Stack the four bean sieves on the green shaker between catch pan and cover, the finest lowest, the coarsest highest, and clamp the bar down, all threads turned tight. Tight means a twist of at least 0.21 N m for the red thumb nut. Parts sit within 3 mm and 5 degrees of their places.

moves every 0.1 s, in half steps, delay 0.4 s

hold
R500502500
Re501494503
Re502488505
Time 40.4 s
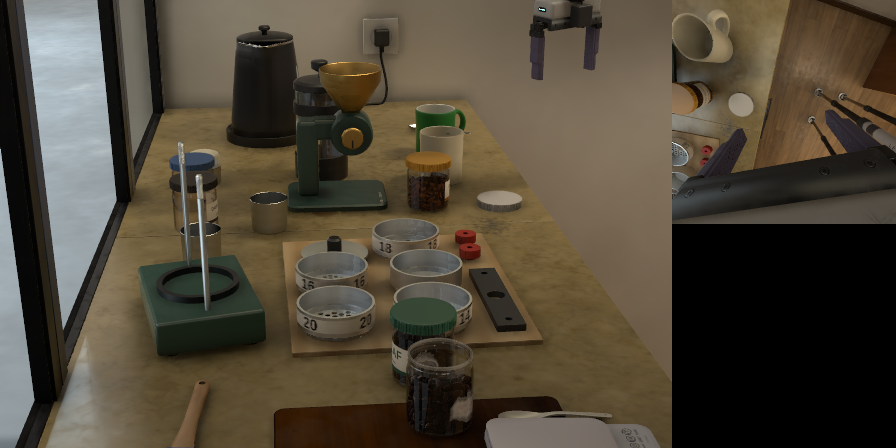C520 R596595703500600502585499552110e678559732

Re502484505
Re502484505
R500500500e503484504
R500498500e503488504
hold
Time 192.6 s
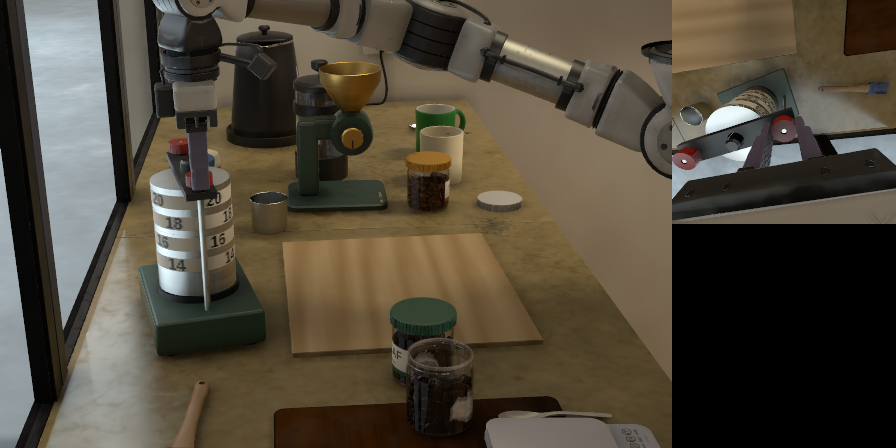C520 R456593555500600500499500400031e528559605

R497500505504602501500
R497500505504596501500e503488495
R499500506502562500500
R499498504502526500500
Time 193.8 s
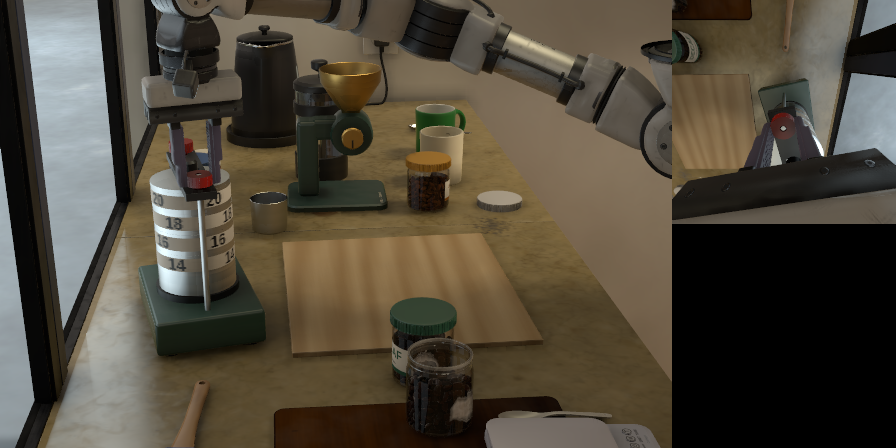C520 R456593556500600500401500486029e530555605

hold
hold
R496498499500504500521
hold
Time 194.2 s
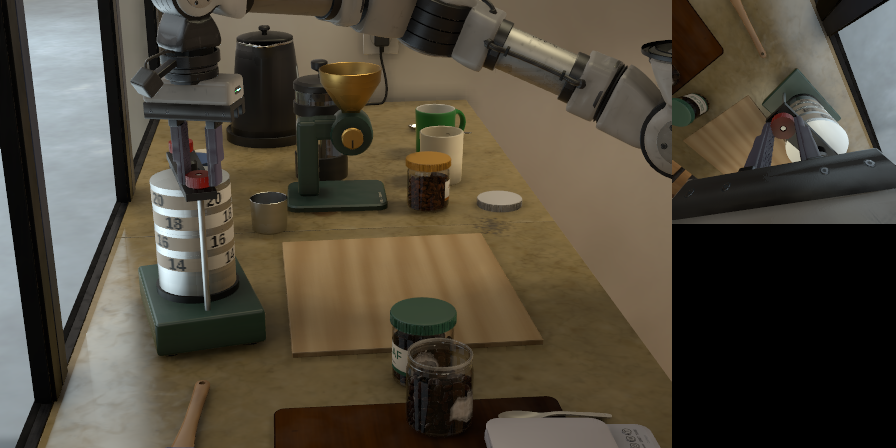C520 R456593556501600500404501528029e530553604

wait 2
R498500500
hold
R502494500
R500478500502500500500
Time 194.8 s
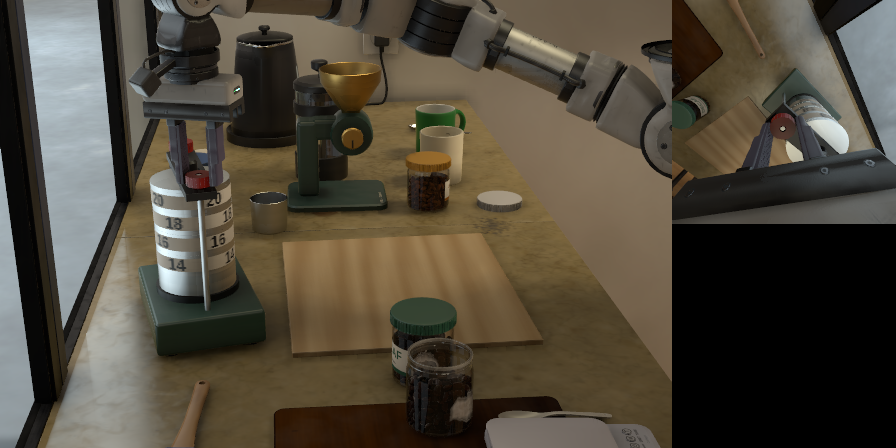C520 R456593556501600500404501529047e530553604

R500458500501496506500
R502440500501490515500e519464506
R516436504502484519540e530462530
R539440507501478523540e535478561
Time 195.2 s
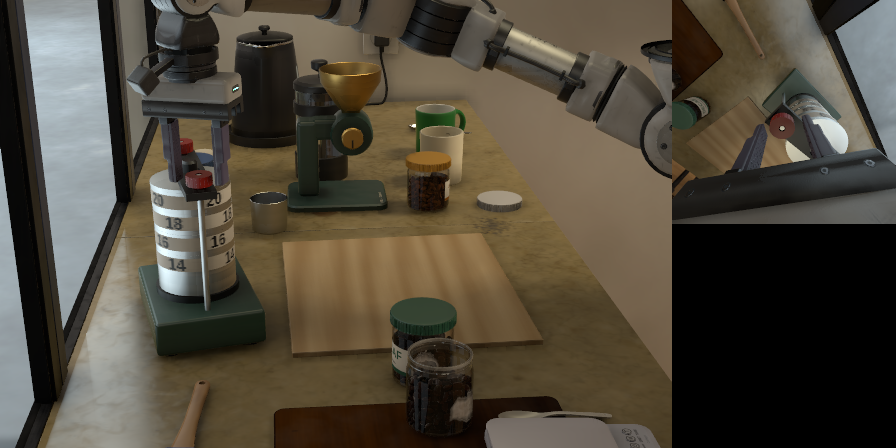C520 R456591556501600500405501530050e530553603

R557454509500476525540e537500587
R569468512502476527540e544504592
R575478511502476527540e547508589
R580482510500476527540e544520584
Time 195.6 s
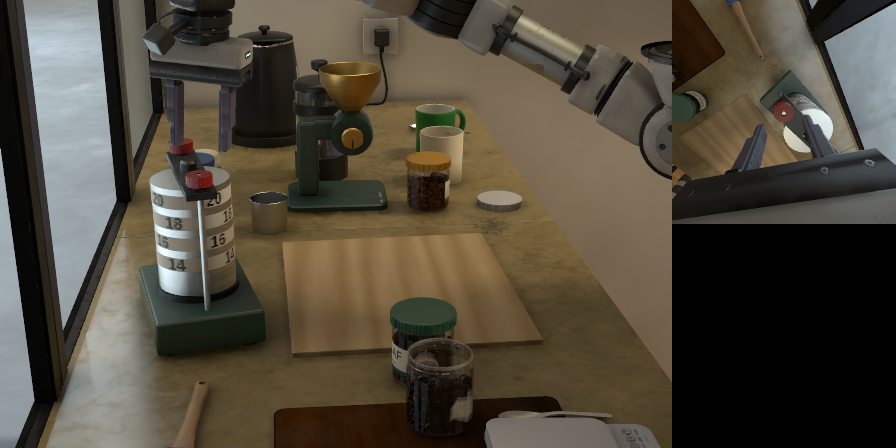C520 R460579556488599501403488519050e536546610

R575482511500478525529e545522574
R572482510500478525500e548514567
R562486508501480521500e544508551
R546488506501486513500e533504536
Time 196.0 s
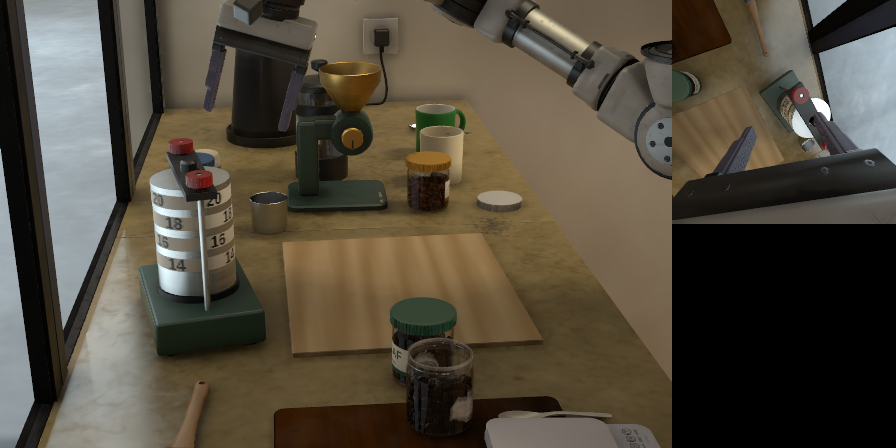C520 R475573559468595498405468502096e545548629

R528494504501492506500
hold
hold
hold
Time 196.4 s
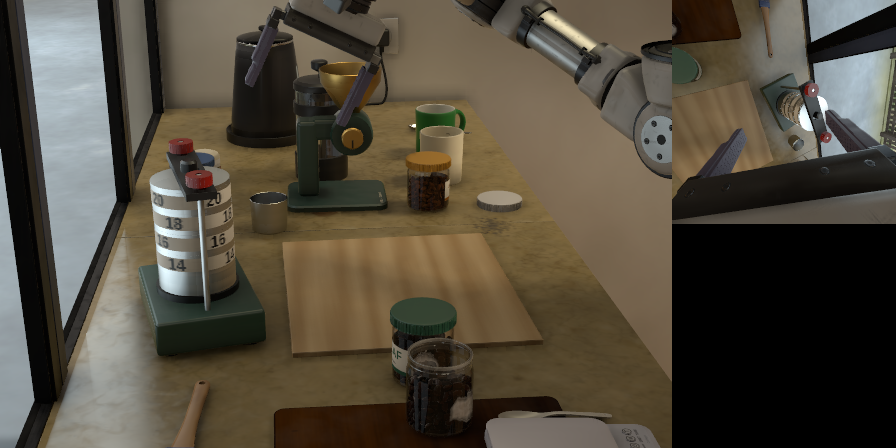C520 R488570561454588494412453489110e554550640

hold
hold
hold
hold
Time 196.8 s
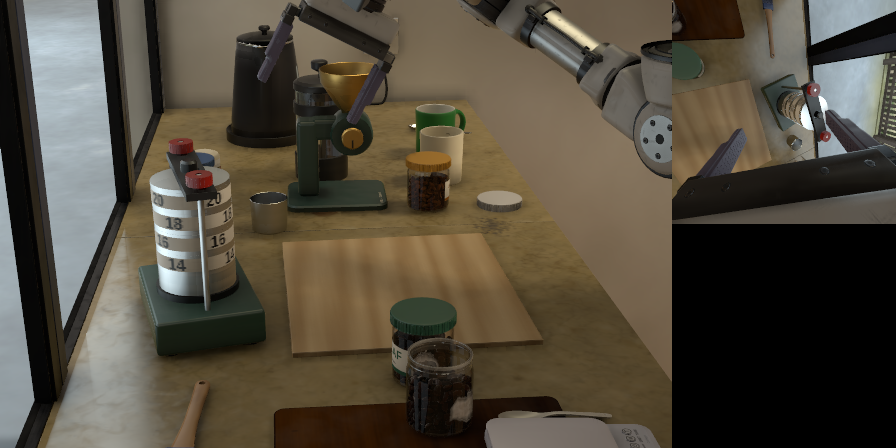C520 R489570561453588494413452488110e555551641

hold
hold
hold
hold
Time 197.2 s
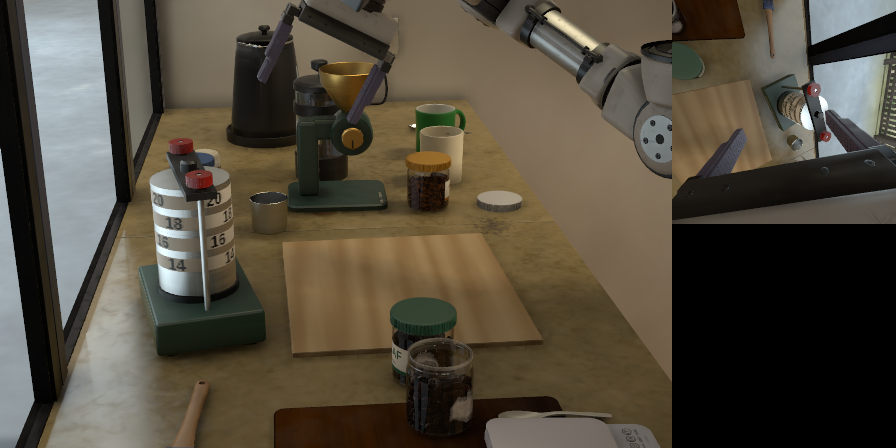C520 R489570561453588494413453488110e555551641

hold
hold
hold
hold
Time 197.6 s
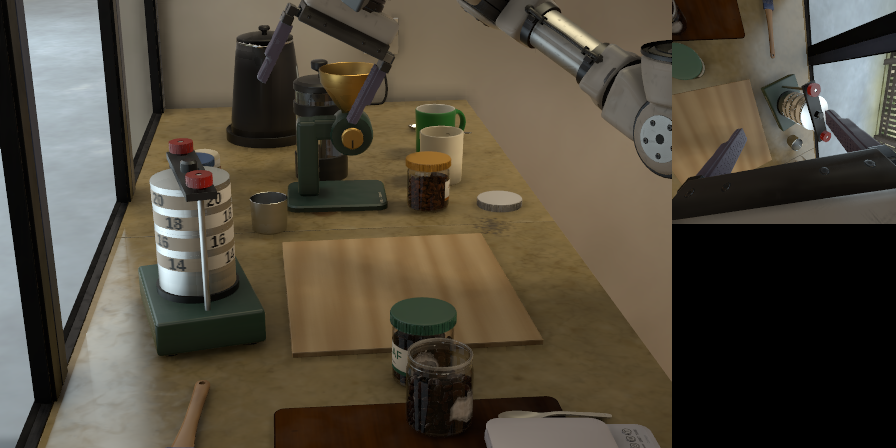C520 R489570561453588494413453488110e555551641

done
